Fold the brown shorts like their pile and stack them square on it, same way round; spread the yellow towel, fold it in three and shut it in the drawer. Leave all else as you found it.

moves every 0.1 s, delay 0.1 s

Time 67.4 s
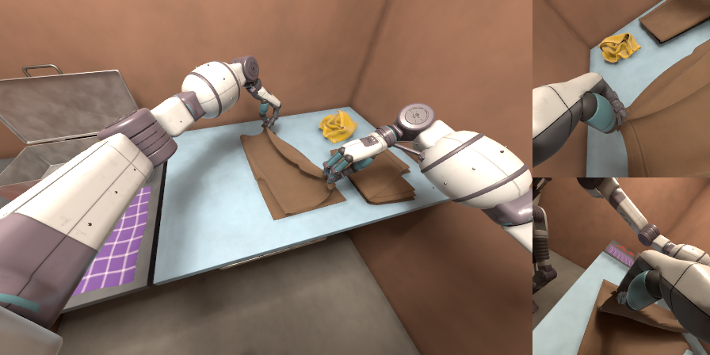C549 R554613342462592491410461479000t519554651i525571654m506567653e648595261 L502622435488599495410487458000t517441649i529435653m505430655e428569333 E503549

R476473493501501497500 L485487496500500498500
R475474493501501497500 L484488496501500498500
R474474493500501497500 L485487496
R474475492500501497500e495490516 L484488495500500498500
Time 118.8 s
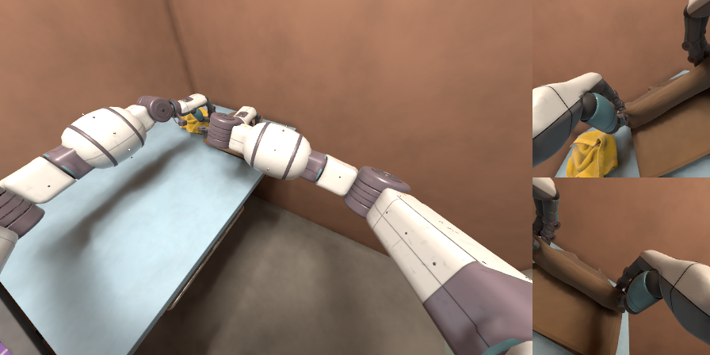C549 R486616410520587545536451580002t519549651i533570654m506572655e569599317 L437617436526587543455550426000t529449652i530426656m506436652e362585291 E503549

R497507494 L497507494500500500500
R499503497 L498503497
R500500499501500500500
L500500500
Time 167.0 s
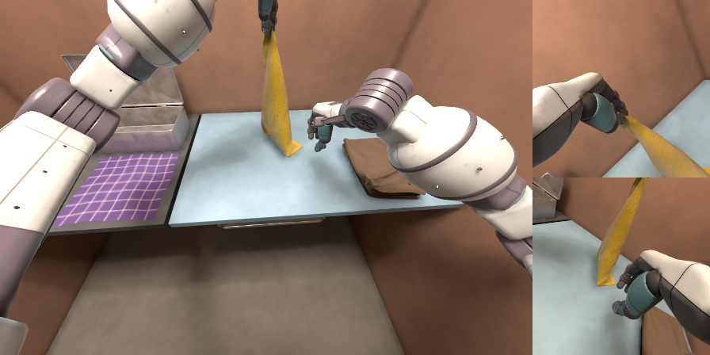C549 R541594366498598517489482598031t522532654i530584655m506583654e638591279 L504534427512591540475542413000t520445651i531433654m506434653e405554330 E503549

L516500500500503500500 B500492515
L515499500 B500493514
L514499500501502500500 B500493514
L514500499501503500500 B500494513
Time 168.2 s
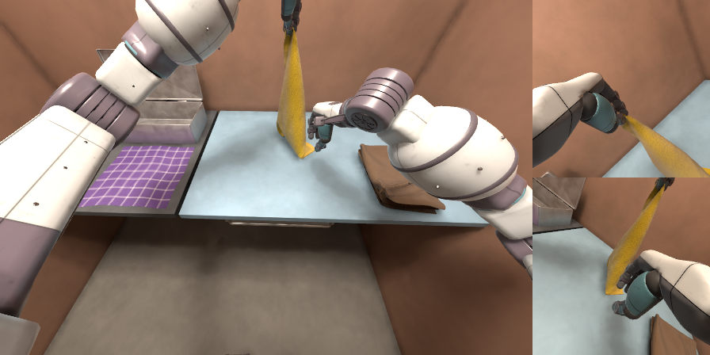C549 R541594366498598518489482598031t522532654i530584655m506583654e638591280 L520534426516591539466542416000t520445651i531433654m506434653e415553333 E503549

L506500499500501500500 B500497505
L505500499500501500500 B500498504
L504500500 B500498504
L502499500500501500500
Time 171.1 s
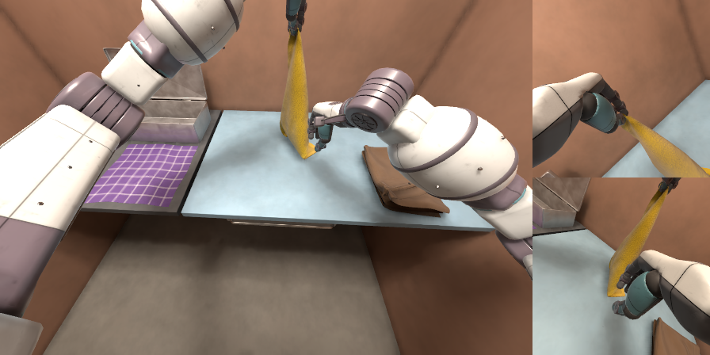C549 R541594366498598518489482598031t522532654i530584655m506583654e638591280 L523534426516591539465542417000t521445651i533433654m506434653e417553333 E503549

hold
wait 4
L498498499500502500500
L495495498500504500500
L491492497501506499500
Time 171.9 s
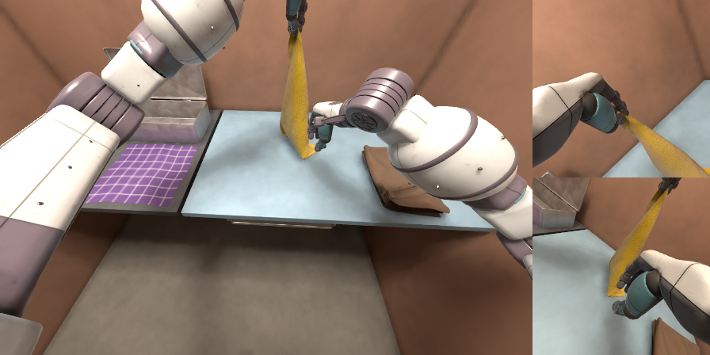C549 R541594366498598518489482598031t522532654i530584655m506583654e638591280 L523534426517591539464542417000t521445651i533433654m506434653e416553333 E503549

L489490496501508499500
L487489495501510499500
L485487494500511499500
L484487494500512499500
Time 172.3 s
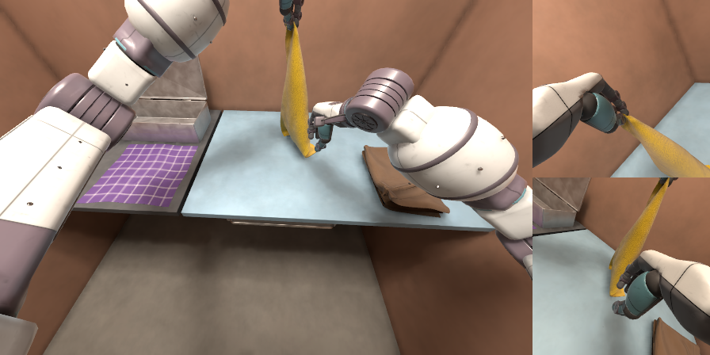C549 R541594366498598518489482598031t522532654i530584655m506583654e638591280 L518529424523590538454544423000t521444651i533434654m506434653e410553331 E503549

L484487493501512499500
L484488493501512499500
L485489493500512499500
L485489494500512499500
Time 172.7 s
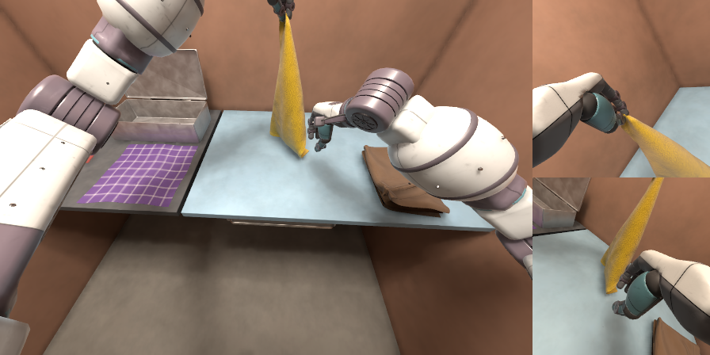C549 R541594366498598518489482598031t522532654i530584655m506583654e638591280 L512524421529589535443545431000t521444651i533434654m506434653e405553329 E503549

L485490494501512499500
L485490493501512500500
L485491493501512500500
L485491493500513499500
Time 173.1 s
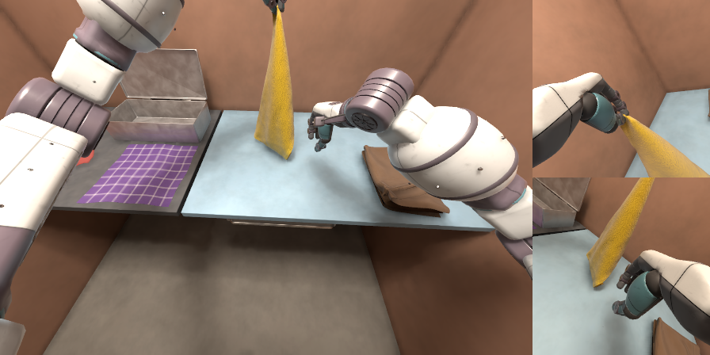C549 R541594366498598518489482598031t522532654i530584655m506583654e638591280 L506520418536588530431547444000t520444651i533435654m506434653e401553328 E503549

L485492493499513499500
L485492493500512499500i496522489
L485493493500512499500
L485494492500512500500
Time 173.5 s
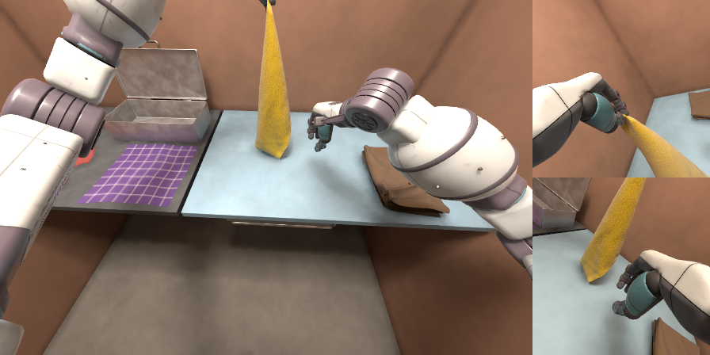C549 R541594366498598518489482598031t522532654i530584655m506583654e638591280 L500516415541588524424548456000t520444651i532435654m506434653e400553327 E503549

L485493492499512500500e499495500
L486493492499512500500i500524488e499493500
L485494492500512499500
L486494491500512499500
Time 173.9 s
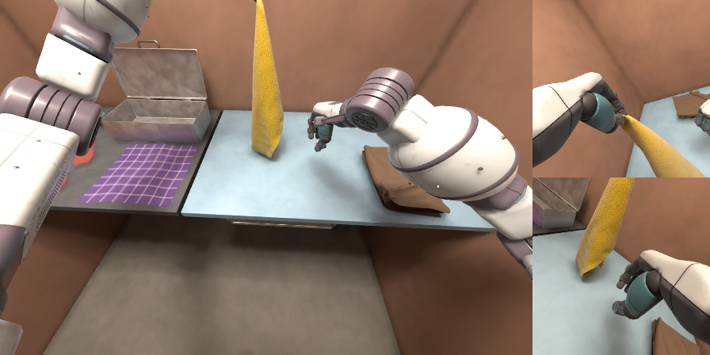C549 R541594366498598518489482598031t522532654i530584655m506583654e638591280 L494514411545588517418548469000t519444651i529433654m506434653e399552327 E503549

L485495492500512500500
L486494492500512500500
L486496491499512500500
L487497492499511500500
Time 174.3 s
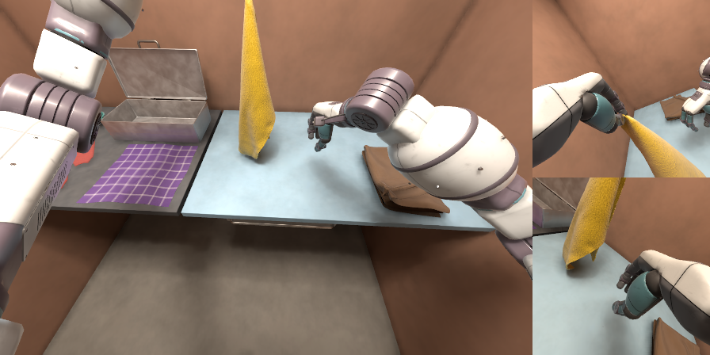C549 R541594366498598518489482598031t522532654i530584655m506583654e638591280 L488511407549587510415550485000t519445651i529433654m506434653e400551328 E503549

L489497493500510500500
L492498495500507500500
L495499496499505500500
hold
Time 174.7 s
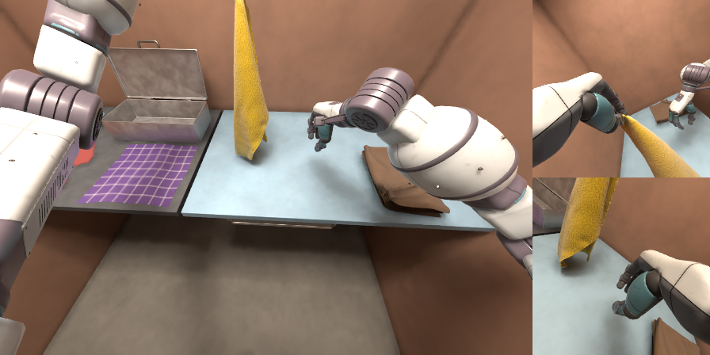C549 R541594366498598518489482598031t522532654i530584655m506583654e638591280 L483510404550586502414550497000t519445651i529433654m506434654e402549328 E503549

hold
L500499500
hold
hold
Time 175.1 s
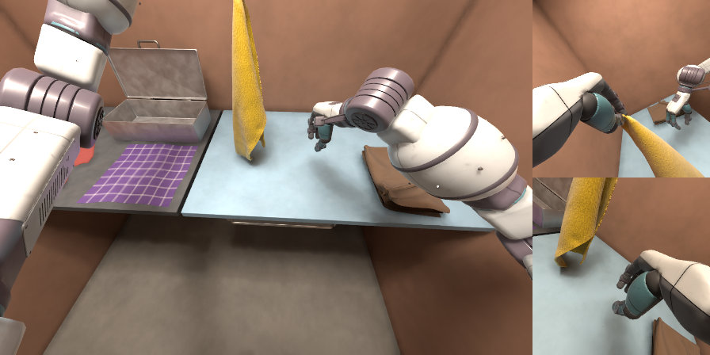C549 R541594366498598518489482598031t522532654i530584655m506583654e638591280 L483510403550586501414550498000t519445651i529433654m506434654e402549328 E503549

hold
hold
L500500500
hold
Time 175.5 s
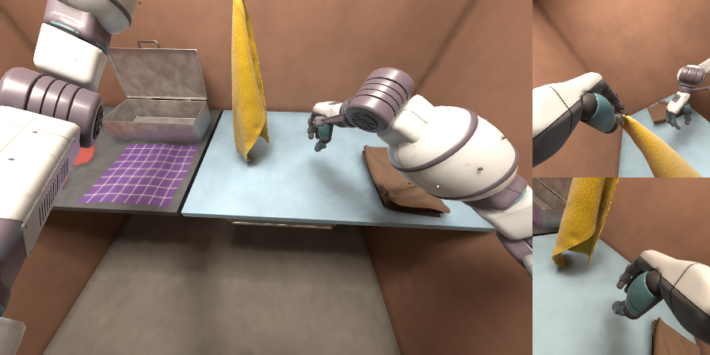C549 R541594366498598518489482598031t522532654i530584655m506583654e638591280 L483510403550586501414550498000t519445651i529433654m506434654e402549328 E503549

hold
hold
hold
hold
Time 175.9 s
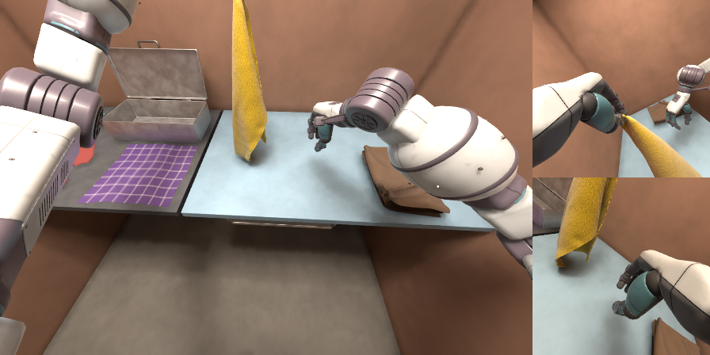C549 R541594366498598518489482598031t522532654i530584655m506583654e638591280 L483510403550587501414550498000t519445651i529433654m506434654e402549328 E503549

hold
hold
hold
hold
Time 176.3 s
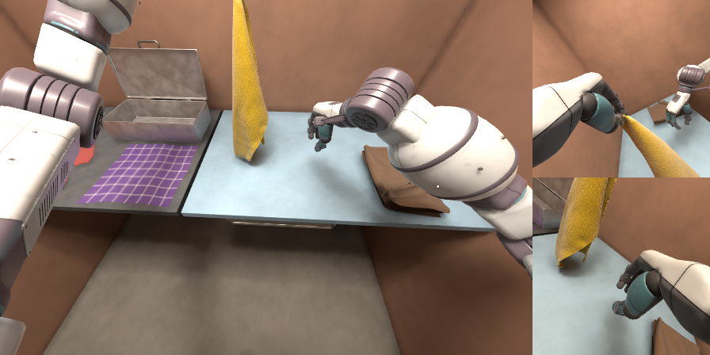C549 R541594366498598518489482598031t522532654i530584655m506583654e638591280 L483510403550587501414550498000t519445651i529433654m506434654e402549328 E503549

hold
hold
hold
hold
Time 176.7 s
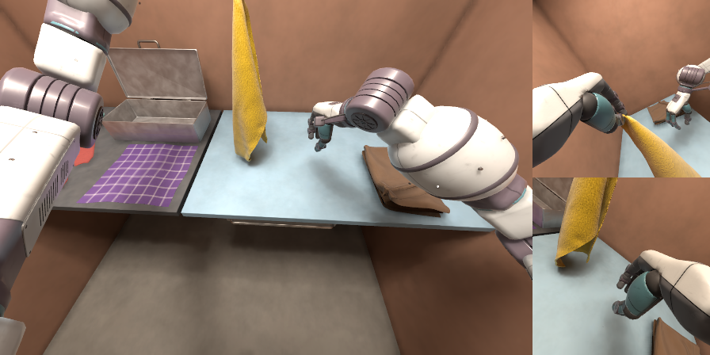C549 R541594366498598518489482598031t522532654i530584655m506583654e638591280 L483510403550587501414550498000t519445651i529433654m506434654e402549328 E503549

hold
hold
hold
hold
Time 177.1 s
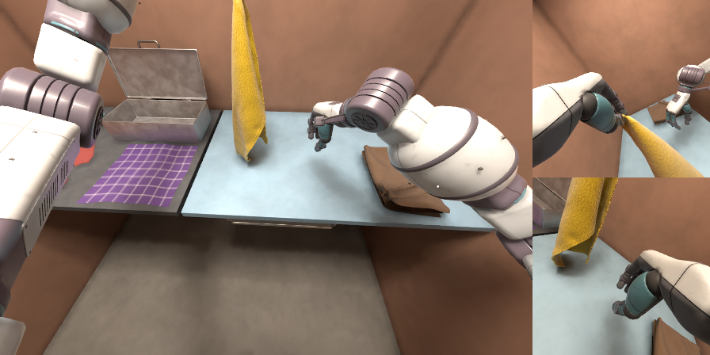C549 R541594366498598518489482598031t522532654i530584655m506583654e638591280 L483510403550586501414550498000t519445651i529433654m506434654e402549328 E503549

hold
hold
hold
hold
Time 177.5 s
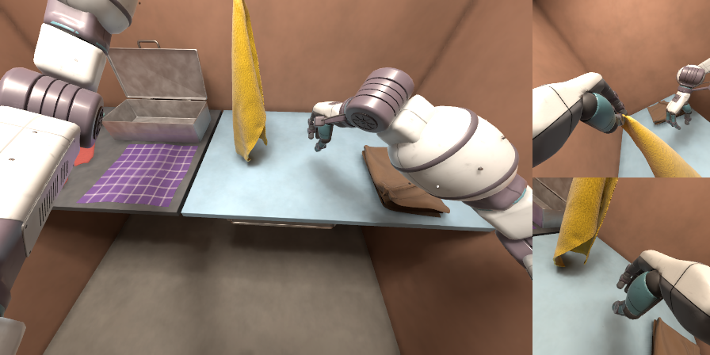C549 R541594366498598518489482598031t522532654i530584655m506583654e638591280 L483510403550586501414550498000t519445651i529433654m506434654e402549328 E503549

hold
hold
hold
hold
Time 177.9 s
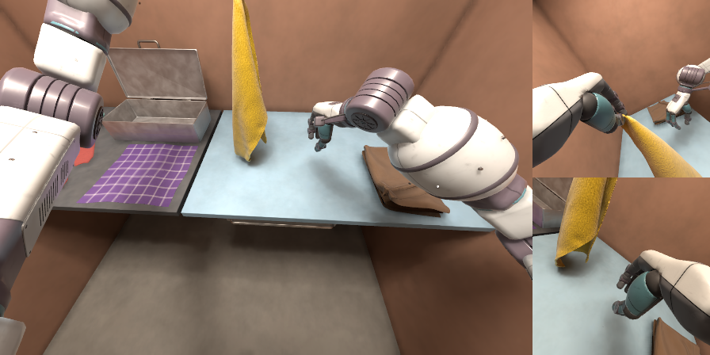C549 R541594366498598518489482598031t522532654i530584655m506583654e638591280 L483510403550586501414550498000t519445651i529433654m506434654e402549328 E503549

hold
hold
hold
hold
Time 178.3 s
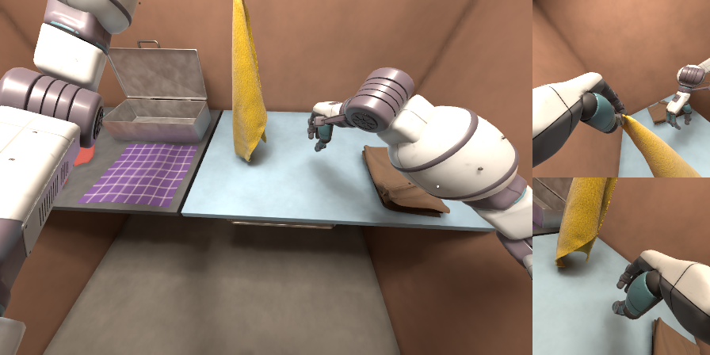C549 R541594366498598518489482598031t522532654i530584655m506583654e638591280 L483510403550586501414550498000t519445651i529433654m506434654e402549328 E503549

hold
hold
hold
hold
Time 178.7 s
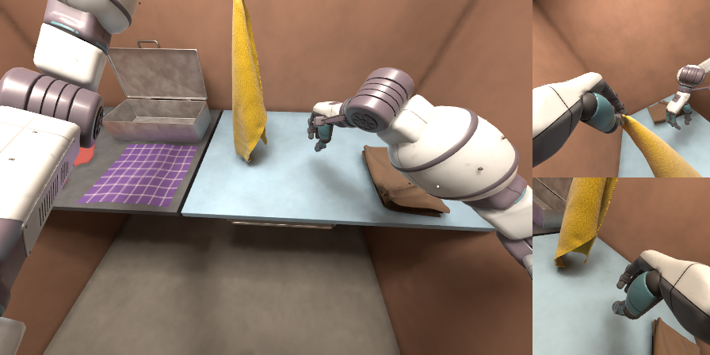C549 R541594366498598518489482598031t522532654i530584655m506583654e638591280 L483510403550586501414550498000t519445651i529433654m506434654e402549328 E503549

hold
hold
hold
hold
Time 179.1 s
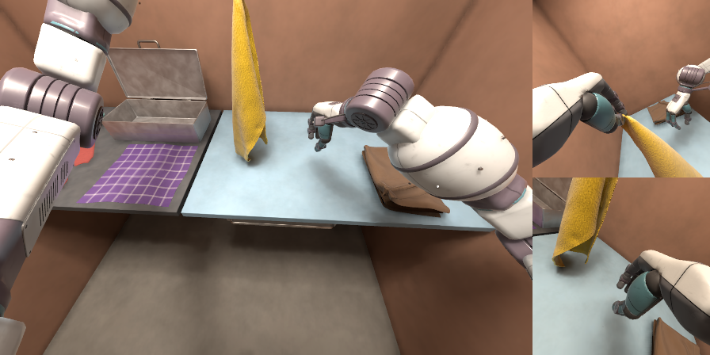C549 R541594366498598518489482598031t522532654i530584655m506583654e638591280 L483510403550586501414550498000t519445651i529433654m506434654e402549328 E503549

hold
hold
hold
hold
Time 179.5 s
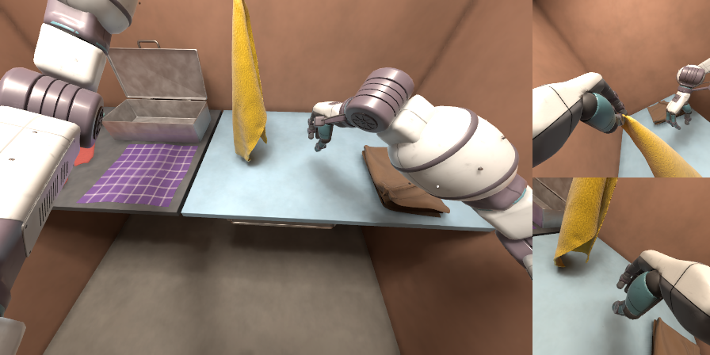C549 R541594366498598518489482598031t522532654i530584655m506583654e638591280 L483510403550586501414550498000t519445651i529433654m506434654e402549328 E503549

hold
hold
hold
hold
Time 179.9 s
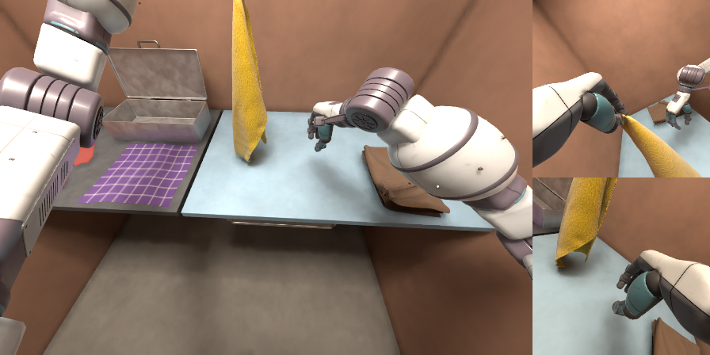C549 R541594366498598518489482598031t522532654i530584655m506583654e638591280 L483510403550586501414550498000t519445651i529433654m506434654e402549328 E503549

hold
hold
hold
hold
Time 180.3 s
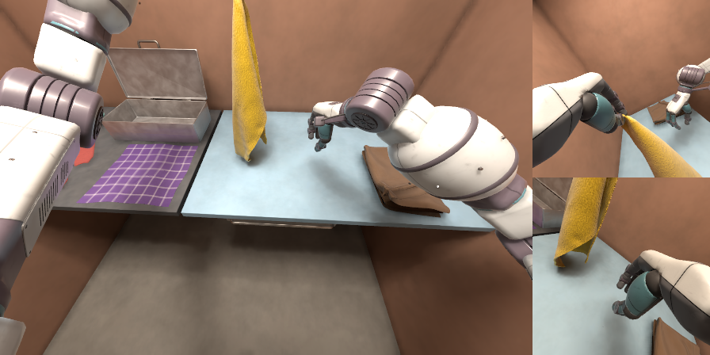C549 R541594366498598518489482598031t522532654i530584655m506583654e638591280 L483510403550586501414550498000t519445651i529433654m506434654e402549328 E503549

hold
hold
hold
hold
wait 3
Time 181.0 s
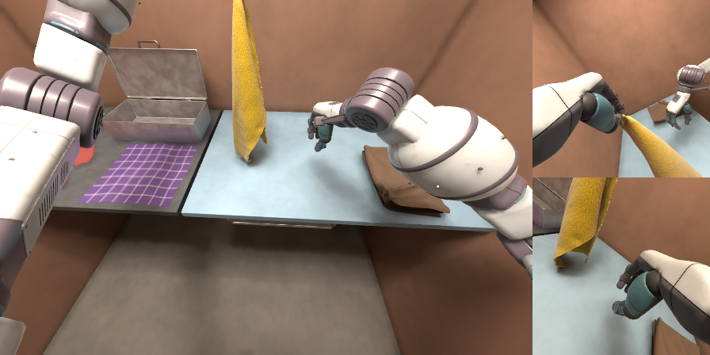C549 R541594366498598518489482598031t522532654i530584655m506583654e638591280 L483510403550586501414550498000t519445651i529433654m506434654e402549328 E503549

hold
hold
hold
hold
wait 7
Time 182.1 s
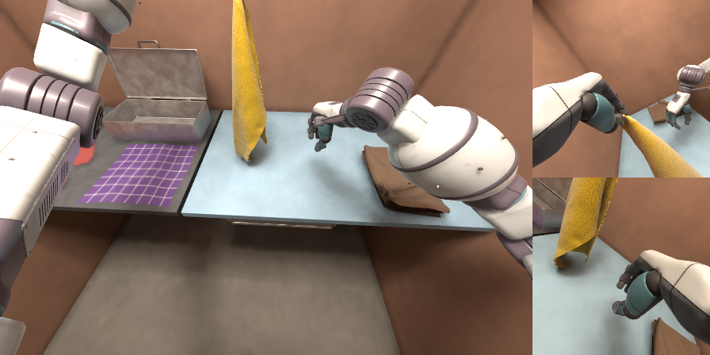C549 R541594366498598518489482598031t522532654i530584655m506583654e638591280 L483510403550586501414550498000t519445651i529433654m506434654e402549328 E503549

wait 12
R499500500501502501500
R498501501501503503500m500501500
R496502502502505504500
R495502503502507506500t500499500i500501500
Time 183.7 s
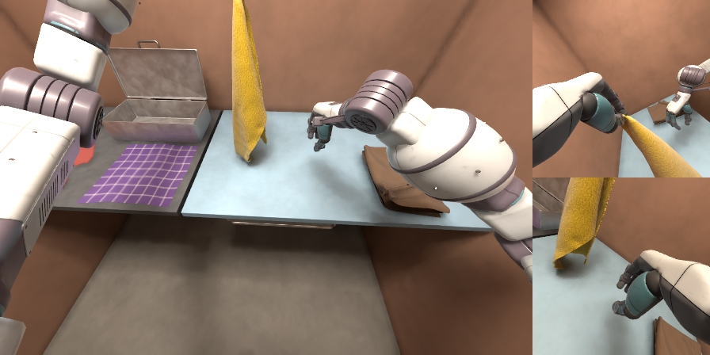C549 R540594366496598519492481598031t522532654i530584655m506584655e638592280 L483510403550586501414550498000t519445651i529433654m506434654e402549328 E503549

R493503503503509507500
R492504503504510508500m500501500
R491504504504511508500t500499500i500501500
R491504504504511508500
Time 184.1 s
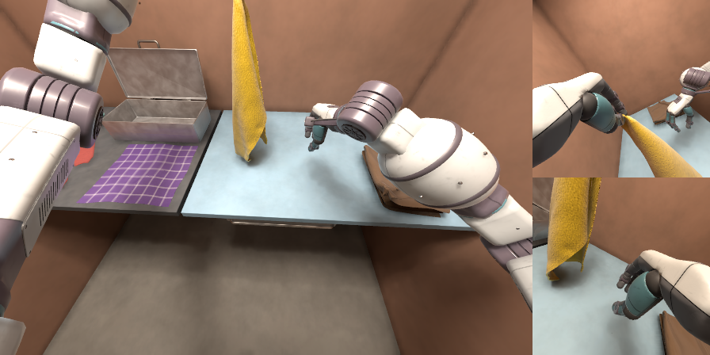C549 R537595368488596524508476597033t521531654i530585655m506585655e635597280 L483510403550587501414550498000t519445651i529433654m506434654e402549328 E503549

R491503505504511508500t500499500i500501500m500501500
R491504505504510509500
R491504505504510509500t500498500i500501500m500501500
R491505505504511508500t500499500e486515502
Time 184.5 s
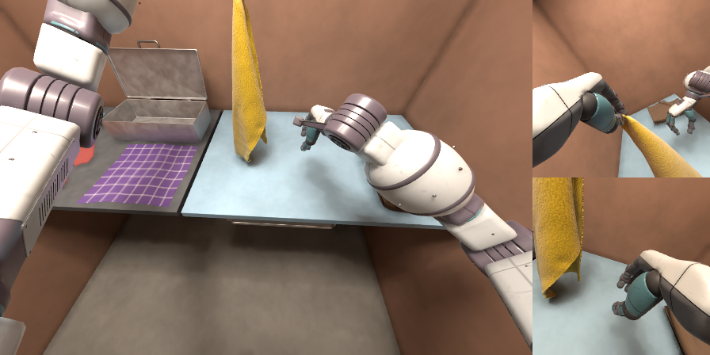C549 R533597370480593532525473593035t521531654i530586655m506586655e630604280 L483510403550587501414550498000t519445651i529433654m506434654e402549328 E503549

R490504505504511508500t500498500i500501500m500501500
R490504506504511508500t500499500
R490506506504511508500t500498500i500502500m500502500
R490505506504511508500t500499500i500501500m500501500
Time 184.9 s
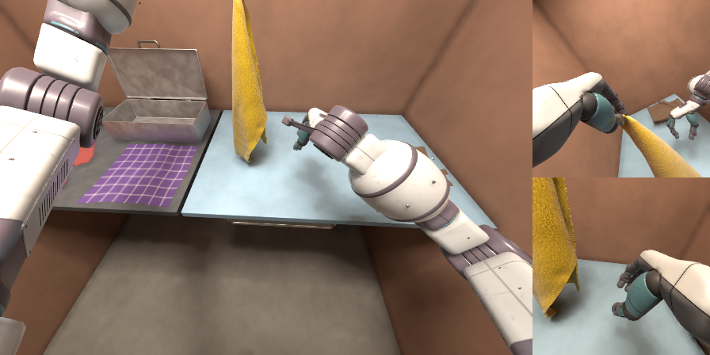C549 R529598373475588540543473586037t521529653i530587655m506587655e623611281 L483510403550587501414550498000t519445651i529433654m506434654e402549329 E503549

R490505506504511508500t500499500i500502500m500502500
R489505507504510508500i500501500m500501500
R489506507504510508500t500498500m500501500e479514502
R489506507504511508500e479514503
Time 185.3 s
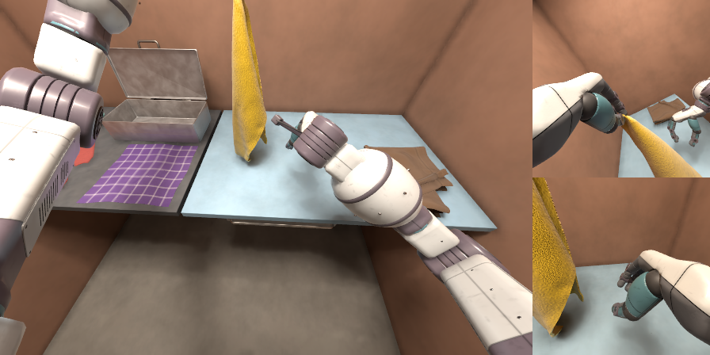C549 R524600376472582549559474577040t521528653i530588655m506589655e614619282 L483510403550587501414550498000t519445651i529433654m506434654e402549329 E503549

R489505507504511508500
R489505507504511508500
R488505508504511508500
R488507508504511508500
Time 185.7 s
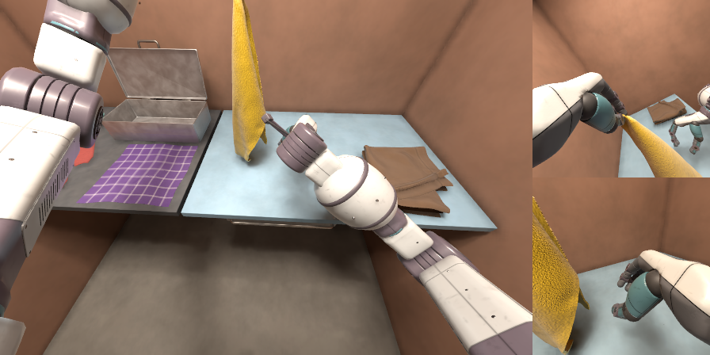C549 R519602380471575559575479563042t521527653i530589655m506589655e602626283 L483510403550587501414550498000t519445651i529433654m506434654e402549328 E503549

R488507509504511508500
R487506509504510509500
R487506510504510509500e474509503
R487507510504511508500
